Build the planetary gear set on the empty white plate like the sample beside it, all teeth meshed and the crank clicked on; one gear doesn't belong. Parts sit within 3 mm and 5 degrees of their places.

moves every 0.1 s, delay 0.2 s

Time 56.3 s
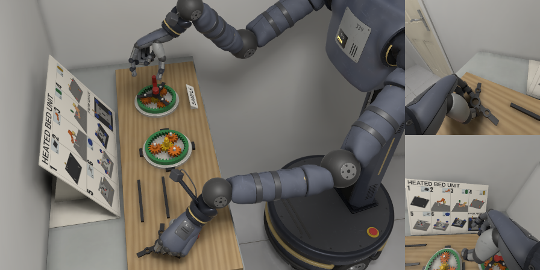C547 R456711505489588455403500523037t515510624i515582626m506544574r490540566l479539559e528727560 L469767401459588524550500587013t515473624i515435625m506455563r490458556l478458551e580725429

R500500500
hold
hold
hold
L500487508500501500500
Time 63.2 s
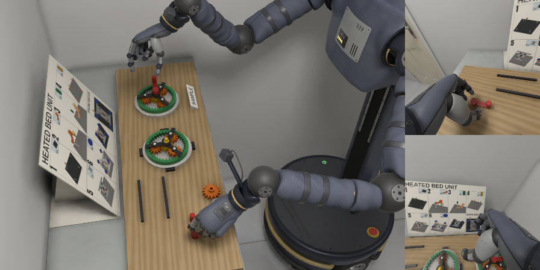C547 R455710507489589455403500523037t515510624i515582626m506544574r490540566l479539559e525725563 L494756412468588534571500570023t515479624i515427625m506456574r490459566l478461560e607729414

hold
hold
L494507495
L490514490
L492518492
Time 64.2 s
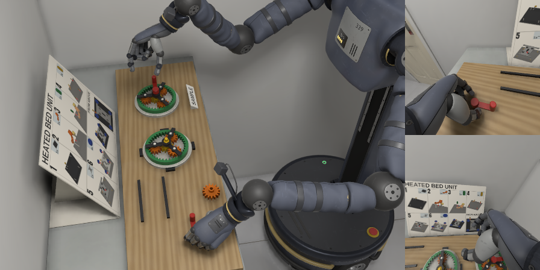C547 R455710507489589455403500523037t515510624i515582626m506544574r490540566l479539559e525725563 L491765409468588534571500570018t515477624i515430625m506456574r490459566l478461560e605731417

Lt500497500i500505500
L501500500500500501500t500497500i500505500
Lt499497500i500505500
L500500500t500496500i501505500
Lt500498500i500503499
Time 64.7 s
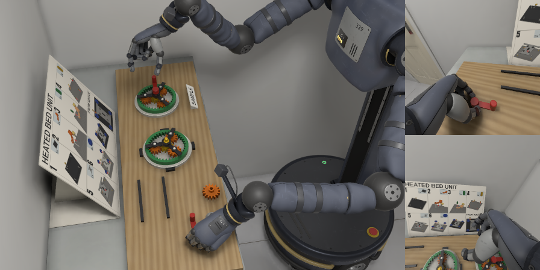C547 R455710507489589455403500523037t515510624i515582626m506544574r490540566l479539559e525725563 L491767409467588533571500570011t515472624i515437626m506456574r490459566l478461560e605732417

Lt501493498i501507497m500500498r500500499l501500498
Lt501488496i502512495m500500497r500500497
Lt501486496i502513496l501500497
Lt501486496m500500497r500500497
Lm500500497r500500497l501500497
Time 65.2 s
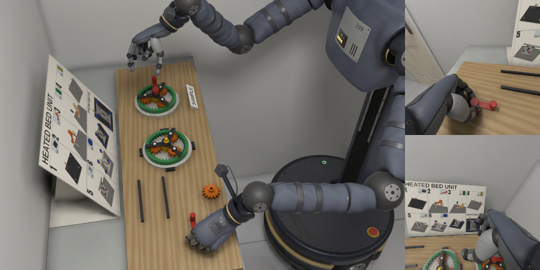C547 R455710507489589455403500523037t515510624i515582626m506544574r490540566l479539559e525725563 L491767409467588533571500570009t515471624i516439625m507456572r490459564l479461558e605732417

L500498503m500500497
L496490514i502513496m500500497r500500497l500500498
L492482527500499500500m500500497r500499497l500500498
L489478538
L487479545499499499500m500500497r500499497l500499498
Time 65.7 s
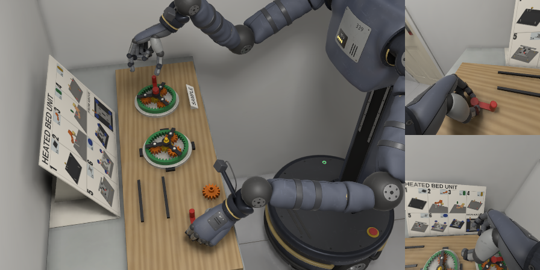C547 R455710507489589455403500523037t515510624i515582626m506544574r490540566l479539559e525725563 L490764413467588533571500570008t515471624i515439625m507456568r490460560l479461555e604732417

L486480549500499499500e478500513
L486482549500498500500e477500515
L486483549t502487497m500499498r499499499l500499499
L486484550500499500500
L486485551500499500500
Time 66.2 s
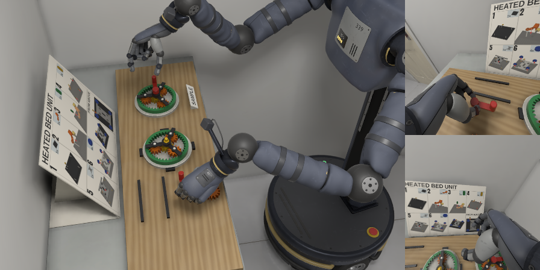C547 R455710507489589455403500523037t515510624i515582626m506544574r490540566l479539559e525725563 L482753437466589532569500572008t515471624i515439625m507456564r490459557l479460552e594733424

L486488551
L485490551500499500500e473496527
L485492550500498499500
L486496550
L487503549500499500500
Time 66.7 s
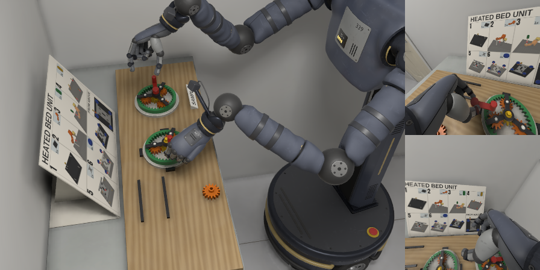C547 R455710507489589455403500523037t515510624i515582626m506544574r490540566l479539559e525725562 L474747465466589531568500574009t516471624i515439625m507455563r490458556l478459552e580733437

L490512536
L494517521
L498512508
hold
hold
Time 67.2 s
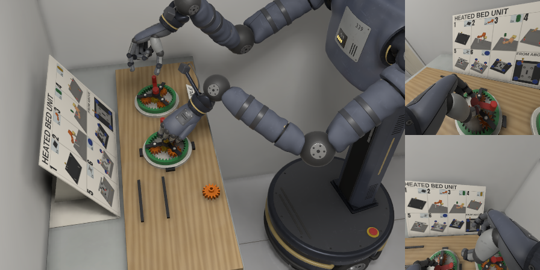C547 R455710507489589455403500523037t515510624i515582626m506544574r490540566l479539559e525725563 L468751483466589531567500575009t516471624i515439625m507455563r490458556l478459552e571733452

hold
L500500500
L500501499
L499502499500501500500
L499504499
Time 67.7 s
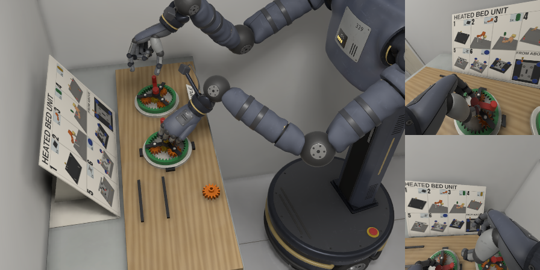C547 R455710507489589455403500523037t515510624i515582626m506544574r490540566l479539559e525725563 L468751483465589531567500575009t516471624i515439625m507455563r490458556l478459552e571733452

L500505499
L501506500
L501505500
L500505500
L500505500
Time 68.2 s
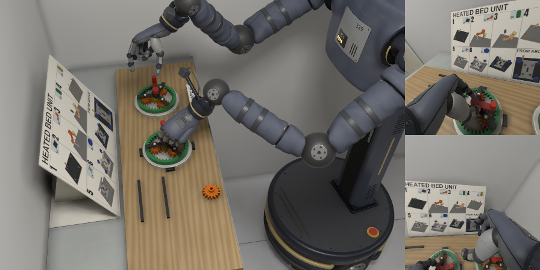C547 R455710507489589455403500523037t515510624i515582626m506544574r490540566l479539559e525725563 L468754483466589531567500574009t516471624i515439625m507455563r490458556l478459552e572734452

L500504500
Le500499497
hold
hold
L500500500500503500500
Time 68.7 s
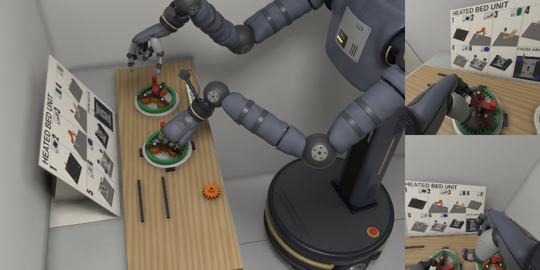C547 R455710507489589455403500523037t515510624i515582626m506544574r490540566l479539559e525725563 L468755483466589531567500574009t516471624i515439625m507455563r490458556l478459552e572734452

L500500500500505500500
hold
hold
hold
Lt500490497i502509497r500499499
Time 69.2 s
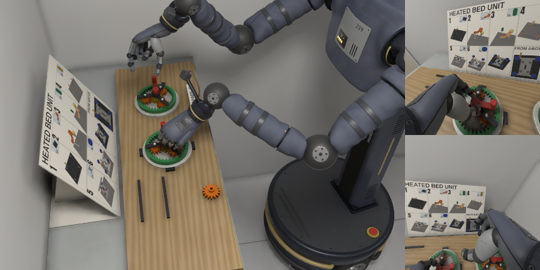C547 R455710507489589455403500523037t515510624i515582626m506544574r490540566l479539559e525725562 L468755483467589533570500571009t516471624i515439625m507455563r490458556l478459552e572734450

Lt500497499i501503499r500499500
Lt500501500i500499500r500501500
Lt500502500i499498500r500501500
Lt500503500i499497500
Lt500504500i499496500
L500498501t500507500i500491500m500502503r500501502l500501502
L503489504t499504500m500501503r500501506l501502506
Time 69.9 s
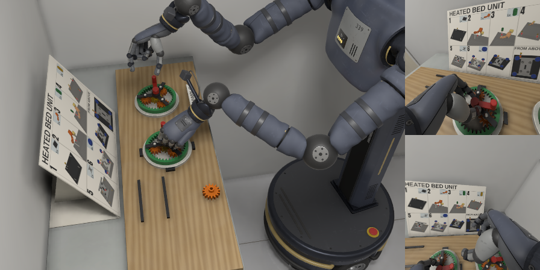C547 R455710507489589455403500523037t515510624i515582626m506544574r490540566l479539559e525725562 L468756483467589533570500571013t516474624i515436625m507455563r490458556l478459552e572734450

L507481507500498500500m500501507r500501505
L511486511500497500500m499500506l501501503
L512497513500497500500m499500506r500500502l500500502
L508506508500498500500m500500505r500500502l500500502
L503509503m500500502
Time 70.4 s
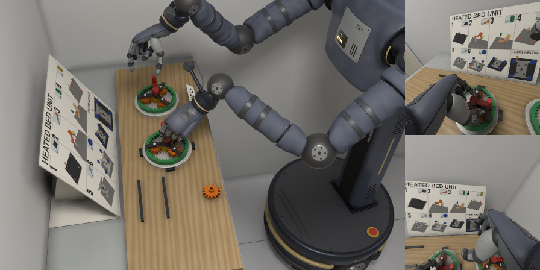C547 R455710507489589455403500523037t515510624i515582626m506544574r490540566l479539559e525725562 L472750487466589532568500573021t516478624i515428625m506456570r490460562l479461557e572734451

L501510500m500500502r500500502l501500502
L501512500r500500502
L500515500i499500500r500500502
L500518500
L500519500
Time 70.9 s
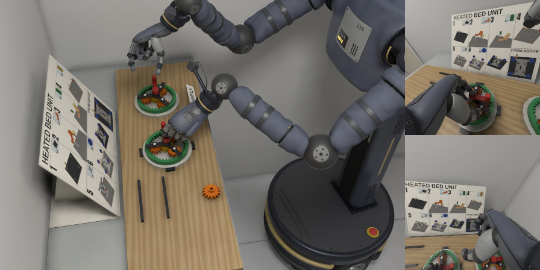C547 R455709507489589455403500523037t515510624i515582626m506544574r490540566l479539559e525725562 L473752488464588531567502574021t515478624i516428625m506457574r490460565l479461560e573736452

hold
Li498499501
Li497499501
L500516501
L500512501i497499501
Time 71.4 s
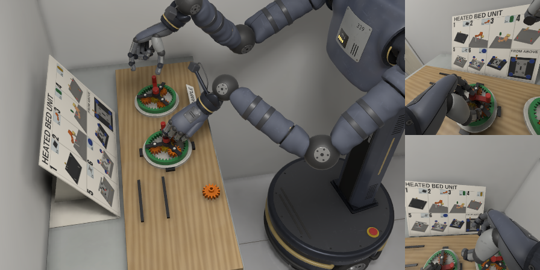C547 R455709507489588455403500523037t515510624i515582626m506544574r490540566l479539559e525725562 L473753488462588530567504574021t515478624i516429625m506457574r490460566l479461560e574737452

L500507500i497499501e498497499
L500502500e498495498
L502496498
L510488492
L520480486t500503500i500498500
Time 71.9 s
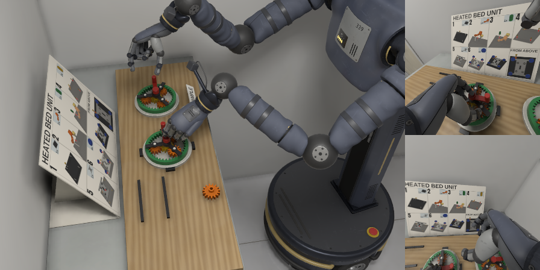C547 R455710507489589455403500523037t515510624i515582626m506544574r490540566l479539559e525725563 L473752488465588531568501574022t515478624i514427626m506457574r490460566l479461560e573735452

L529478480500500499500t500511500i501490499
L535480476499500498500
L538483474
L539484473499500498500e522500470
L540486472e523498470
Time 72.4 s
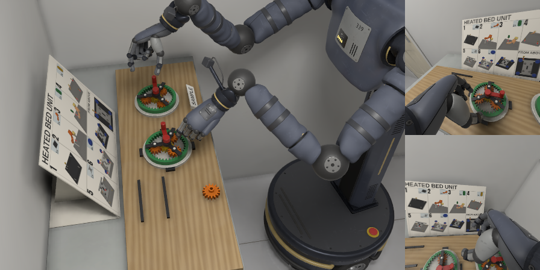C547 R455710507489589455403500523037t515510624i515582626m506544574r490540566l479539559e525725563 L487742479466589530567500574035t515488624i515418625m506456574r490460566l479461560e579736443

L538489474499501498500
L531496479499501498500
L521501485
L511503493499500499500
hold
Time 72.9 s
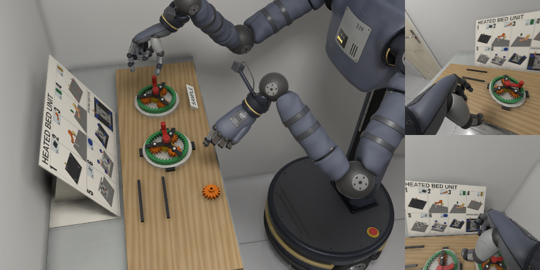C547 R455710507489589455403500523037t515510624i515582626m506544574r490540566l479539559e525725562 L506737466469590529568500574038t515489624i515417625m506456574r490460566l479461560e591736429

L500500500
hold
L498500501t499495500i500505500
L487502508t499494500
L475503515501500501500t500494500i500505500
